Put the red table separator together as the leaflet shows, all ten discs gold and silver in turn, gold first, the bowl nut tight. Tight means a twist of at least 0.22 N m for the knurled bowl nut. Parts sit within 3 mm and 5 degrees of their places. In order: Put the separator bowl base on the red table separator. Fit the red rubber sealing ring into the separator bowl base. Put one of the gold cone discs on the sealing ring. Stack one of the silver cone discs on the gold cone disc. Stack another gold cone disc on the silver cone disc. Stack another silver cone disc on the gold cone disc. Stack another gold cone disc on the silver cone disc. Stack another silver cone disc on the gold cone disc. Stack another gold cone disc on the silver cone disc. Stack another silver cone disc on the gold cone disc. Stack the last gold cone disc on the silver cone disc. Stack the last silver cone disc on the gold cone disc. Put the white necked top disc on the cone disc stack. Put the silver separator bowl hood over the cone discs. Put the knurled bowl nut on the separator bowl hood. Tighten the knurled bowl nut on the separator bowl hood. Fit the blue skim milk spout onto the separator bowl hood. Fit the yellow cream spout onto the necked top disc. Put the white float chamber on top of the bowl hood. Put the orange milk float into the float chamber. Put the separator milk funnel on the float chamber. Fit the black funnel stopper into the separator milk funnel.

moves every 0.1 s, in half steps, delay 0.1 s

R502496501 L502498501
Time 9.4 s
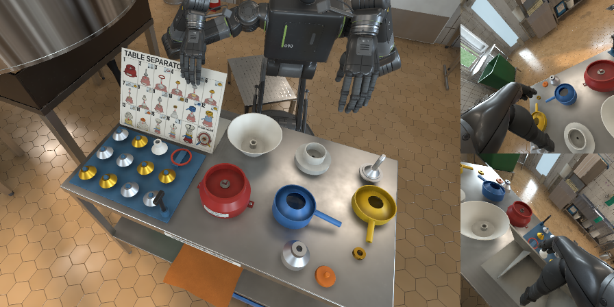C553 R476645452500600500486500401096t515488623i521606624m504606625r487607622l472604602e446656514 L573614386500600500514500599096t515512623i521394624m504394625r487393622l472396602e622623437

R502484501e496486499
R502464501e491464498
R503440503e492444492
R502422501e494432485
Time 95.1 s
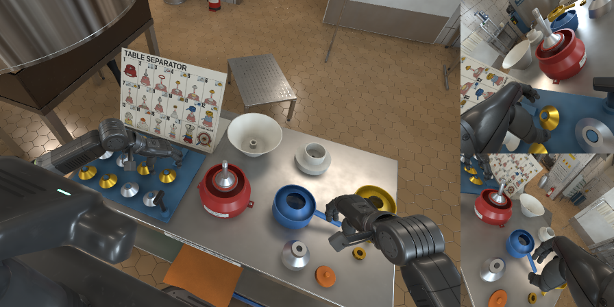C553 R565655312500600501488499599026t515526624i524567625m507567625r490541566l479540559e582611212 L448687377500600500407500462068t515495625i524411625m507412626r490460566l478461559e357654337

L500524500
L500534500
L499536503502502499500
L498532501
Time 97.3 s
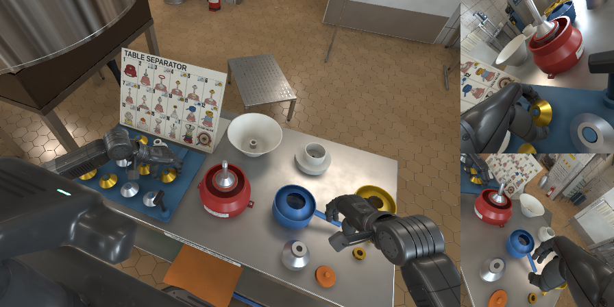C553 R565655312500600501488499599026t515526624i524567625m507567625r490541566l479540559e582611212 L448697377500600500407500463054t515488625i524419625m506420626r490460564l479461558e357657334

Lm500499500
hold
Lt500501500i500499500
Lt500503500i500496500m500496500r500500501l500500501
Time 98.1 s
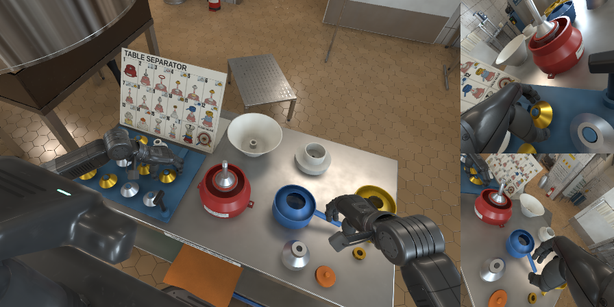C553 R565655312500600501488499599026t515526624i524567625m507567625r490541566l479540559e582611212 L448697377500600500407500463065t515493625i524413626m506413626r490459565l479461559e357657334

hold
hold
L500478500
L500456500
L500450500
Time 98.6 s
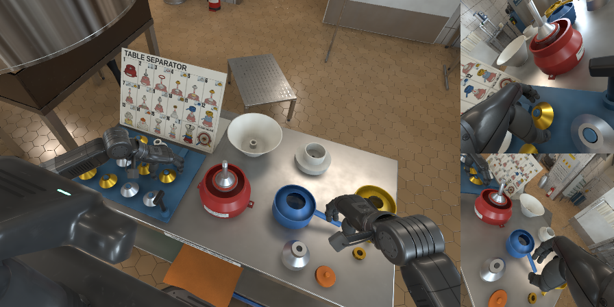C553 R565655312500600501488499599026t515526624i524567625m507567625r490541566l479540559e582611212 L448694378500600500407501463069t515495625i524411625m507412626r490459566l479461559e357657334

L500458500
L500474500
hold
L500498500
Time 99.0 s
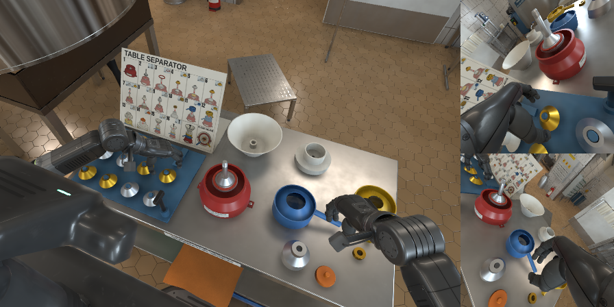C553 R565655312500600501488499599026t515526624i524567625m507567625r490541566l479540559e582611212 L448687377500600500407500463069t515495625i524411625m507412626r490459566l479461559e357654336

hold
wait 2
L498512501
L498526501
L497534499
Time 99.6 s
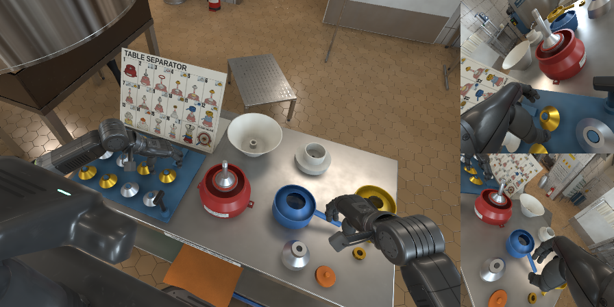C553 R565655312500600501488499599026t515526624i524567625m507567625r490541566l479540559e582611212 L448687378500600500407501463069t515495625i524411625m507412626r490459566l479461559e357655336

L497536499501498502500
L498532501
L500524500
L500514500
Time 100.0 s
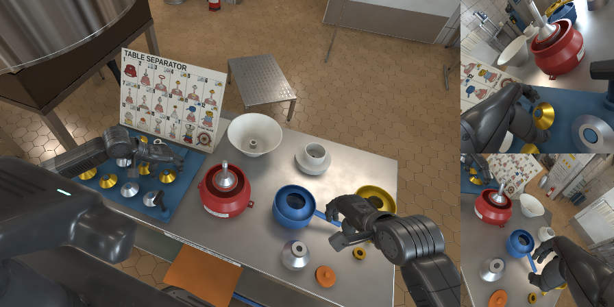C553 R565655312500600501488499599026t515526624i524567625m507567625r490541566l479540559e582611212 L448695377500600500407500462069t515495625i524411625m507412626r490459566l479461559e357657335

hold
hold
hold
Lt500497500i500505500m500505500
hold
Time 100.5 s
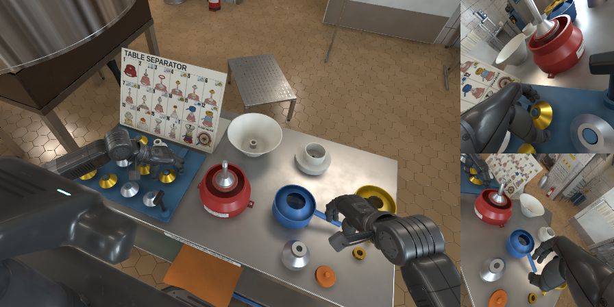C553 R565655312500600501488499599026t515526624i524567625m507567625r490541566l479540559e582611212 L448697378500600501407500462069t515495625i524411625m507412626r490459566l479461559e357657334

Lt500496500i500505500m500505500
L498498501t500497500i500504500m500503500
Lt500497500
Lt500497500
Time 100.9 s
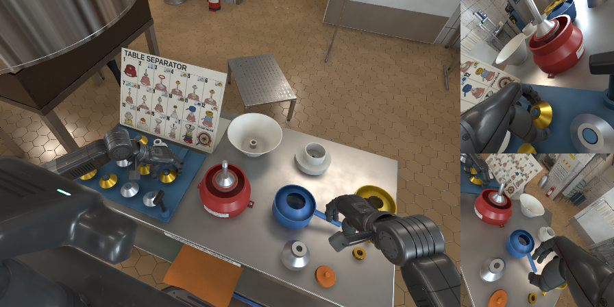C553 R565655312500600501488499599026t515526624i524567625m507567625r490541566l479540559e582611212 L448697378500600501407500462059t515492625i524417625m506418626r490459566l479461559e357657334

Lt500501500
Lt500498500i500502500m500502499r500500499l500500499
Lr500500498l500500498
Li500501500r500500497
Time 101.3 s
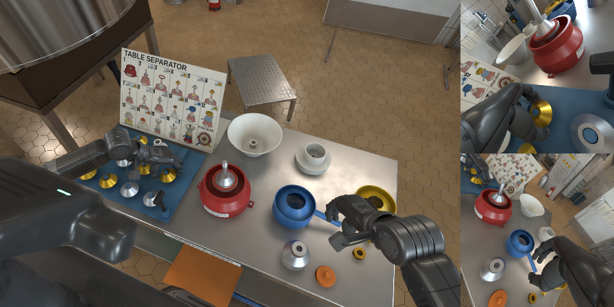C553 R565655312500600501488499599026t515526624i524567625m507567625r490541566l479540559e582611212 L448697378500600501407500462055t515490625i524420626m506419625r490459566l479461559e357657334

Lt500498500i500502500m500502500
Li500501500m500500501l500499499
Lt500498500r500500499
Li500499500m500499500
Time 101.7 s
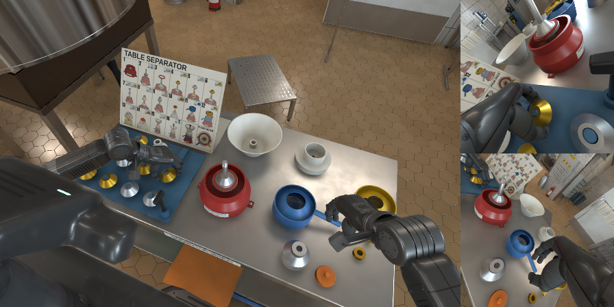C553 R565655312500600501488499599026t515526624i524567625m507567625r490541566l479540559e582611212 L448697378500600501407500462053t515488625i524421626m506420626r490459563l478460557e357657334

hold
Lt500500499i500498500m500499500r500500501l501500501
Lt500503500i500496500m500496500r500500502
Lt500507500i500493500m500493500l500500502
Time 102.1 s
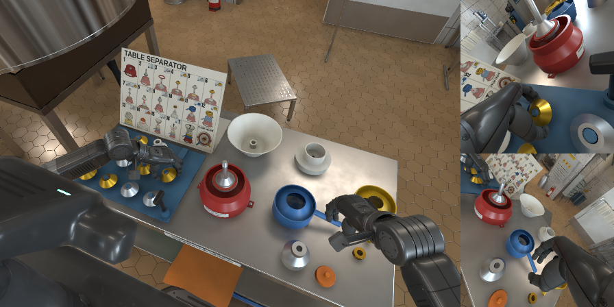C553 R565655312500600501488499599026t515526624i524567625m507567625r490541566l479540559e582611212 L448697378500600501407500462053t515488624i524419626m506419625r490459563l479460557e357657334

Lt500507500i500493500m500493500r500500502
Lm500495500
Ll500501501
hold
hold
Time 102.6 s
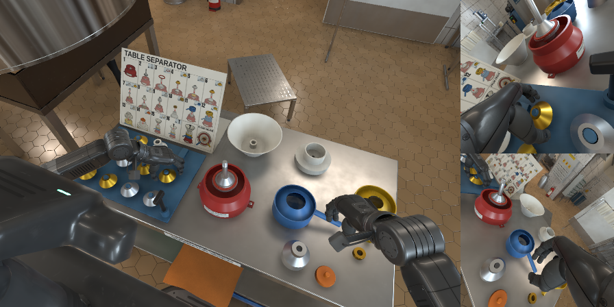C553 R565655312500600501488499599026t515526624i524567625m507567625r490541566l479540559e582611212 L448697378500600501407500462068t515495624i524412626m506411625r490460566l478461559e357657334

L500478500
L500456500
L500450500
L497458499498500501500
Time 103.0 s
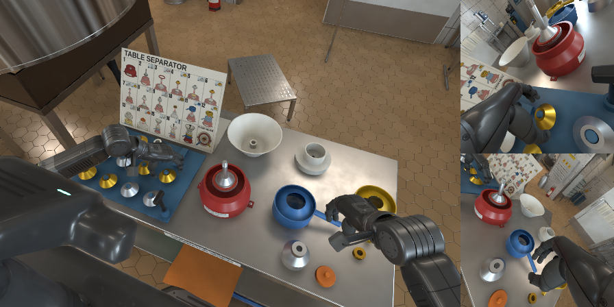C553 R565655312500600501488499599026t515526624i524567625m507567625r490541566l479540559e582611212 L448691378500600501407500462069t515495624i524411626m506411625r490460566l478461559e357656335

L498474501
hold
hold
hold
hold
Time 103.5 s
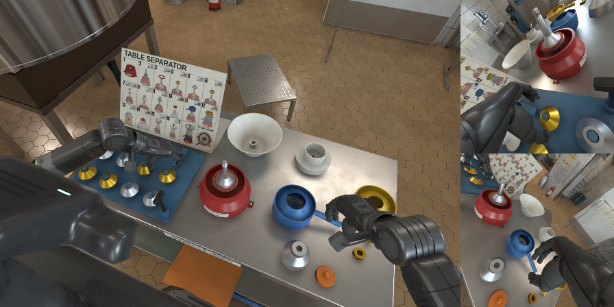C553 R565655312500600501488499599026t515526624i524567625m507567625r490541566l479540559e582611212 L448687378499600500407499462069t515495624i524411626m506411625r490460566l478461559e357654337

L499512498
L497526499
L498534501
L498534501501500497500
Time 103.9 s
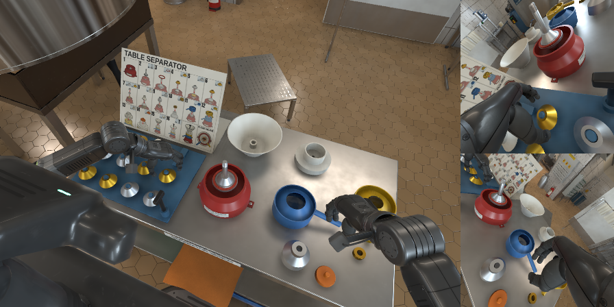C553 R565655312500600501488499599026t515526624i524567625m507567625r490541566l479540559e582611212 L448691377499600500407499462069t515495624i524411626m506411625r490460566l478461559e357655336

L499532498
L498524501
L498514501
hold
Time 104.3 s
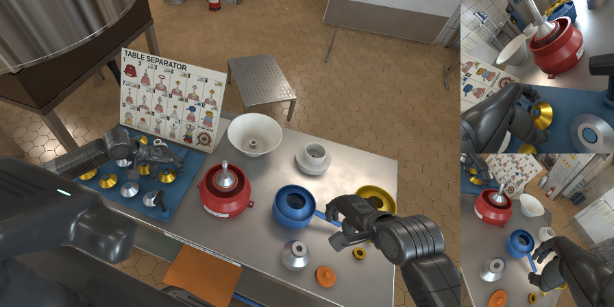C553 R565655312500600501488499599026t515526624i524567625m507567625r490541566l479540559e582611212 L448697377500600500407500462069t515495624i524411626m506411625r490460566l478461559e357657334

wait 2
L501498502t500494500i500504500m500505500
L501496502
Lt500495500i500504500m500505500
L500498500t499500500i500499500m500501500
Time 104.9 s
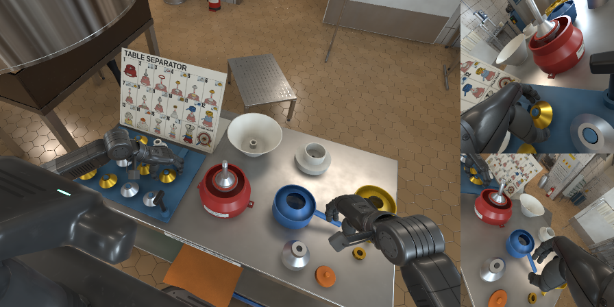C553 R565655312500600501488499599026t515526624i524567625m507567625r490541566l479540559e582611212 L448697378500600500407500462063t515492624i524414626m506414625r490460566l478461559e357657334

Lt500497500i500501500m500501500r500500499l501500499
Lt500498500i500502500m500502500r500500501l501500500
Li500501500r499500500
Lt500498500i500501500m500502500r500500499l500500499
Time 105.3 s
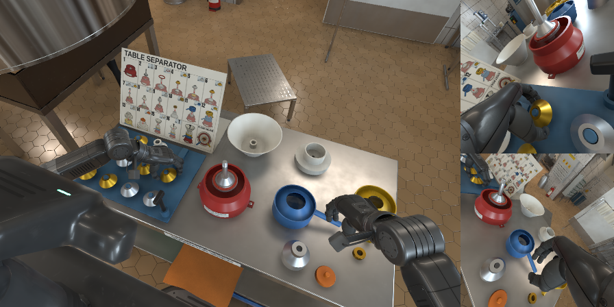C553 R565655312500600501488499599026t515526624i524567625m507567625r490541566l479540559e582611212 L448697378500600500407500462058t515489624i524415626m506417625r490460565l479461559e357657334

Lt500504500i500498500m500497500r500500501l500500501
Lt500507500i500495500m500493500r500500501l500500501
hold
Lt500504500
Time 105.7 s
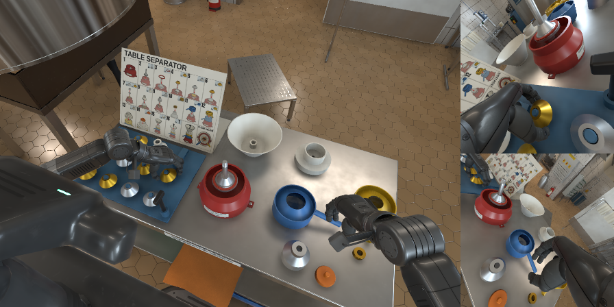C553 R565655312500600501488499599026t515526624i524567625m507567625r490541566l479540559e582611212 L448697378500600500407500462062t515491624i524414626m506415626r490460566l479461560e357657334

hold
hold
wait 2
L497478499
L497458499
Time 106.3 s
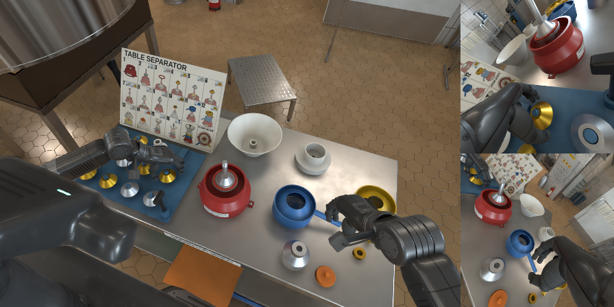C553 R565655312500600501488499599026t515526624i524567625m507567625r490541566l479540559e582611212 L448697377500600500407500462068t515495624i524412626m506412625r490460566l479461560e357657334

L498450501
L499458498
L498474501
hold
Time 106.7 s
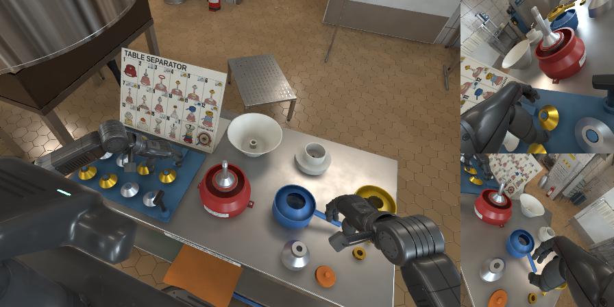C553 R565655312500600501488499599026t515526624i524567625m507567625r490541566l479540559e582611212 L448688377500600500407500462069t515495624i524412626m506412625r490460566l479461560e357655336

L500498500
hold
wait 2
L498512501
L498526501
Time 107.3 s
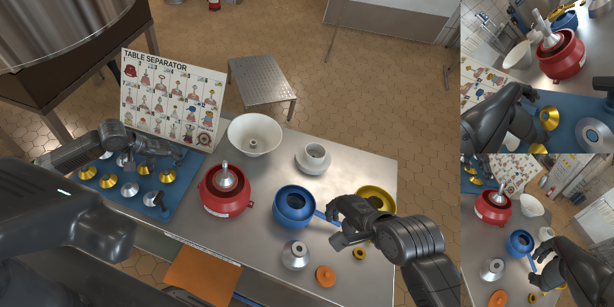C553 R565655312500600501488499599026t515526624i524567625m507567625r490541566l479540559e582611212 L448687377500600500407500462069t515495624i524412626m506412625r490460566l479461560e357654336

L500534500500502500500
L500536500
L500532500
L498524501
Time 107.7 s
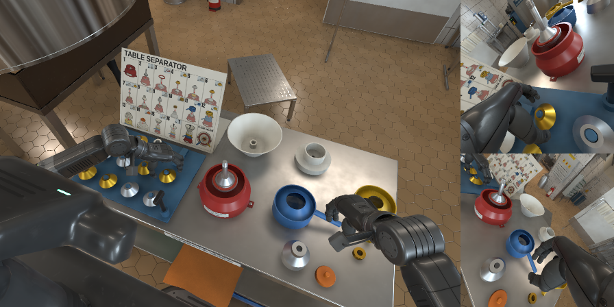C553 R565655312500600501488499599026t515526624i524567625m507567625r490541566l479540559e582611212 L448694377500600500407500463069t515495624i524412626m506412625r490460566l479461560e357656335

L498512501
hold
L500500500
hold
hold
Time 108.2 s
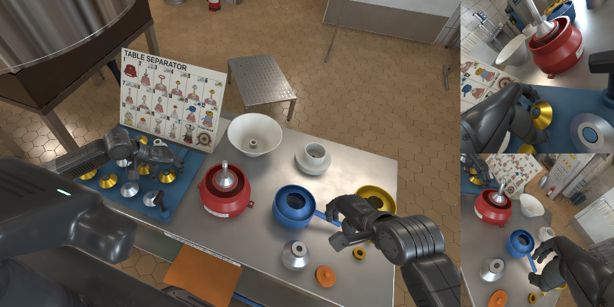C553 R565655312500600501488499599026t515526624i524567625m507567625r490541566l479540559e582611212 L448697378500600500407500463069t515495624i524412626m506412625r490460566l479461560e357657334

hold
Lt500494500i500504500m500505500
L500496500
Lt500495500i500504500m500505500
Lt499500500i500499500m500501500
Lt500497500i500501500m500502500r500500499l500500499
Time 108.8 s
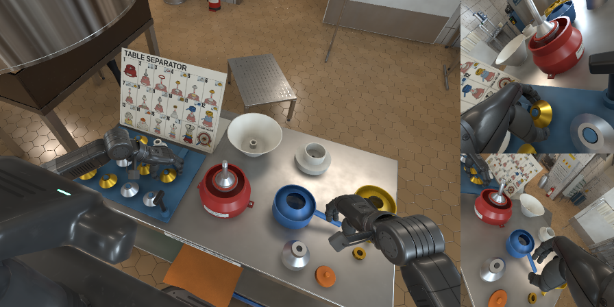C553 R565655312500600501488499599026t515526624i524567625m507567625r490541566l479540559e582611212 L448697377500600500407500463059t515490624i524416626m506416626r490460566l479461560e357657334

Lt500499500i500502500
Lt500497500i500501500
Lt500497500i500501500m500502500r500500499l500500499
Lt500499500m500501500r500500501l501500500
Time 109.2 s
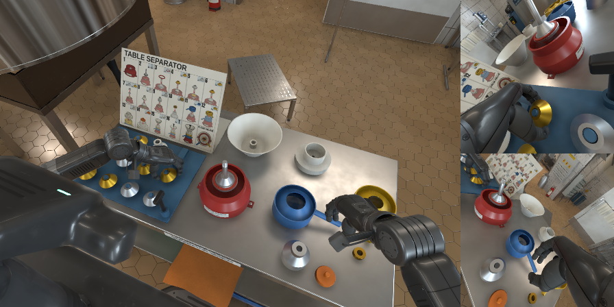C553 R565655312500600501488499599026t515526624i524567625m507567625r490541566l479540559e582611212 L448697377500600500407500463056t515489624i524417626m506418626r490460566l478461559e357657334

Li500502500r500500501
Ll500500501
hold
hold
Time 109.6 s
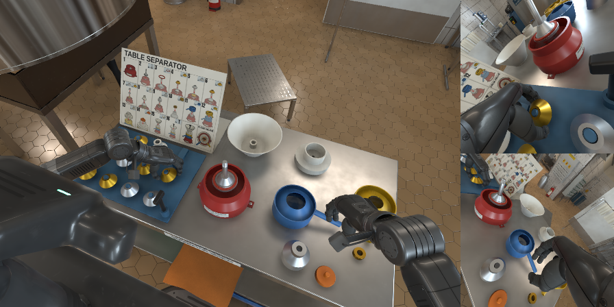C553 R565655312500600501488499599026t515526624i524567625m507567625r490541566l479540559e582611212 L448697377500600500407500463054t515487624i524418626m506419626r490460566l479461559e357657334

Lt500506500i500495500m500494500
Lt500508500i500493500m500492500
hold
Lt500503500
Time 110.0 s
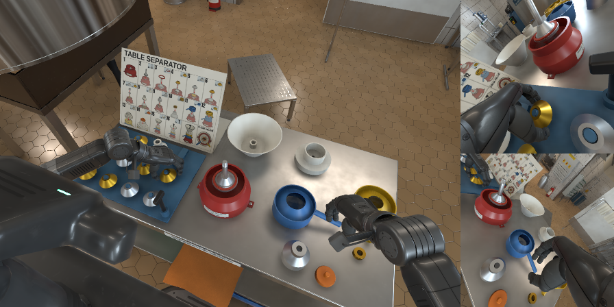C553 R565655312500600501488499599026t515526624i524567625m507567625r490541566l479540559e582611212 L448697377500600500407500463063t515492625i524414626m506414626r490460566l478461560e357657334

hold
hold
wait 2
L498478501
L498458501
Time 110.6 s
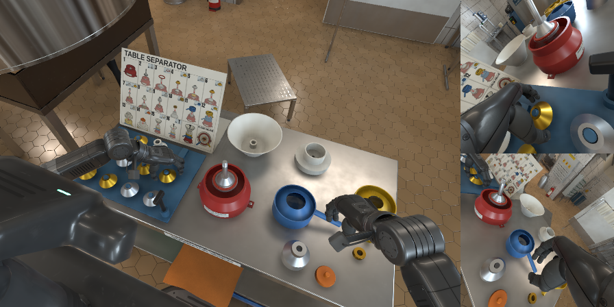C553 R565655312500600501488499599026t515526624i524567625m507567625r490541566l479540559e582611212 L448697377500600500407500463069t515495624i524412626m506411626r490460566l478461560e357657334

L498452501
L499458498
L500474500
hold
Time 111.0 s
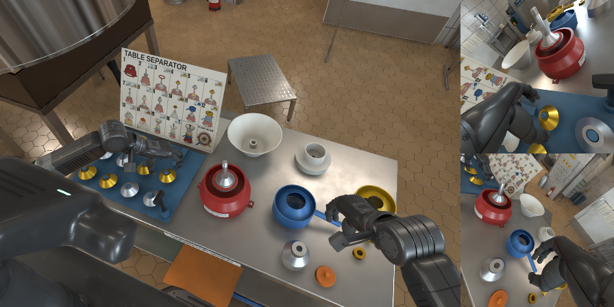C553 R565655312500600501488499599026t515526624i524567625m507567625r490541566l479540559e582611212 L448688377500600500407500463069t515495624i524412626m506411626r490460566l478461560e357655336

L500498500
hold
L498500501
L498512501
L498524501
L499532498
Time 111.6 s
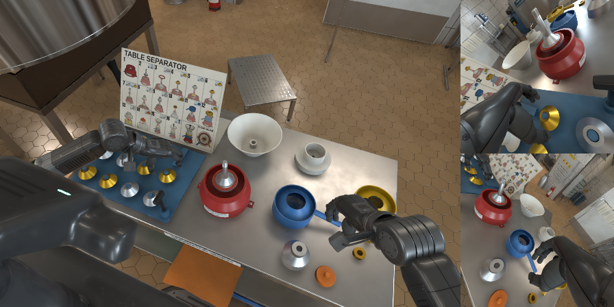C553 R565655312500600501488499599026t515526624i524567625m507567625r490541566l479540559e582611212 L448688378500600500407500463069t515495624i524412626m506411626r490460566l478461560e357655336

L500534500498498501500
L498532501
L498524501
L497514499
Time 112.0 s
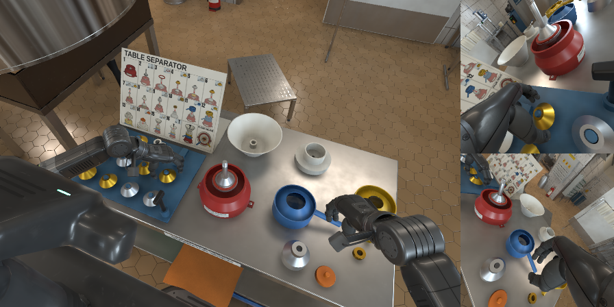C553 R565655312500600501488499599026t515526624i524567625m507567625r490541566l479540559e582611212 L448694378500600499407500463069t515495624i524412626m506411626r490460566l478461560e357657335

hold
hold
L500498500
Lt500497500i500502500m500503500
L501498502t500495500i500504500m500505500
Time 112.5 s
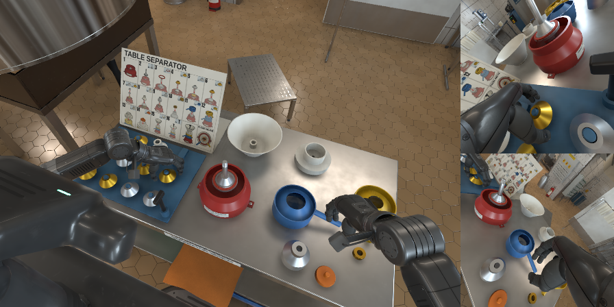C553 R565655312500600501488499599026t515526624i524567625m507567625r490541566l479540559e582611212 L448697377500600499407500462069t515495624i524412626m506411626r490460566l478461560e357657334

L501500502i500504500m500505500
Lt500496500i500504500m500505500
Lt501500500i500500499m500501500
Lt500497500i500501500m500501500r500500499l501500499
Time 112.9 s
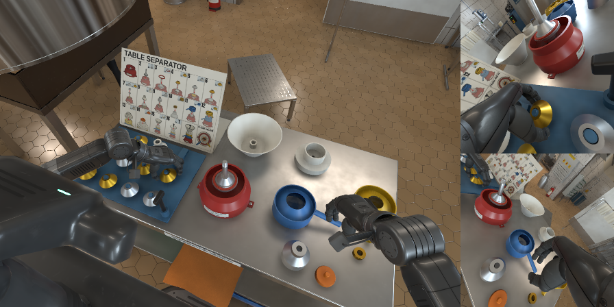C553 R565655312500600501488499599026t515526624i524567625m507567625r490541566l479540559e582611212 L448697378500600499407500462058t515490624i524417626m506418626r490460566l478461560e357658334

Lt500499500i500502500m500501500r500500499l501500500
Lt500498500m500502499
Lt500498500i500502500m500502499r500500499l500500499
Lm500501500r500500501l500500501
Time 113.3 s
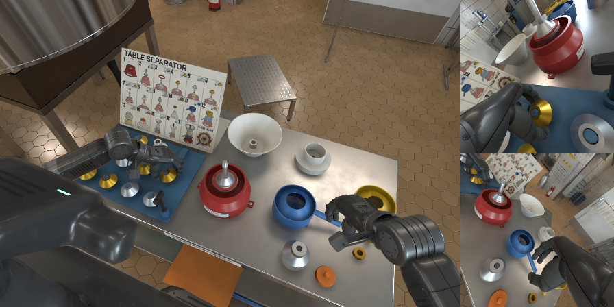C553 R565655312500600501488499599026t515526624i524567625m507567625r490541566l479540559e582611212 L448697378500600499407500462055t515489624i524418625m506419625r490460565l479461559e357658334

Lm500499501r500500501l500500501
hold
hold
Lt500506500i500494500m500494500
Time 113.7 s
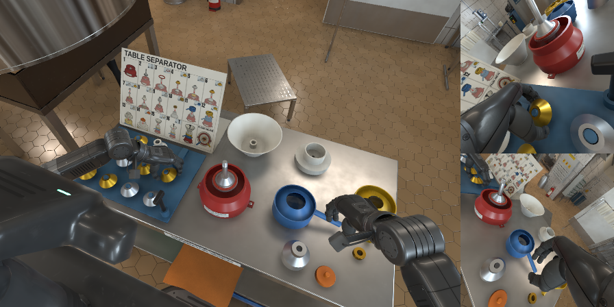C553 R565655312500600501488499599026t515526624i524567625m507567625r490541566l479540559e582611212 L448697378500600499407500462054t515488624i524419625m506419626r490460566l479461560e357658334

Lt500507500i500492500m500493500
Lt500506500
hold
hold
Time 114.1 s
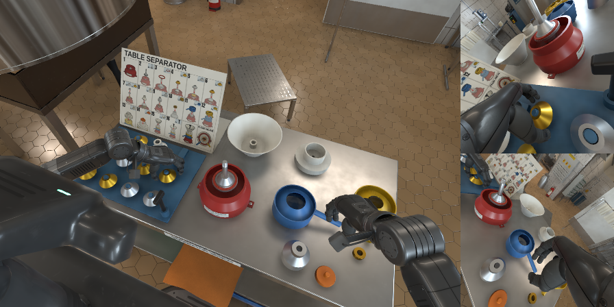C553 R565655312500600501488499599026t515526624i524567625m507567625r490541566l479540559e582611212 L448697378500600499407500462068t515495625i524411625m506412626r490460566l479461560e357658334

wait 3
L498476501
L498456501
L498450501
L499458498
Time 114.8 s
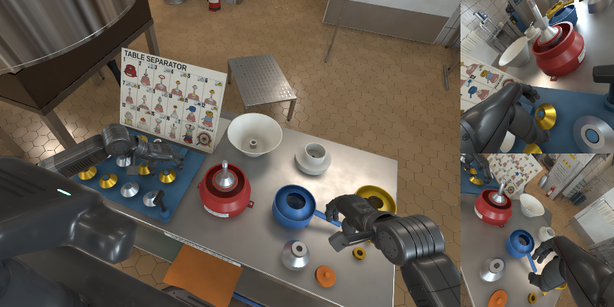C553 R565655312500600501488499599026t515526624i524567625m507567625r490541566l479540559e582611212 L448693378500600500407500463069t515495625i524411625m506412626r490460566l479461560e357656335

L499472498
hold
L498498501
hold
hold
